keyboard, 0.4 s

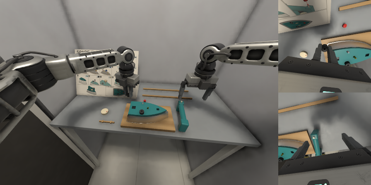R 265 302 351, 0 100 0, 100 0 -6, 110. L -58 322 399, 0 100 0, 87 0 -49, 20. Base. Camera 414, 0 61 79, 100 0 0

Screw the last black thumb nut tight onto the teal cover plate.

L> d40 r21 s25 q30 x4
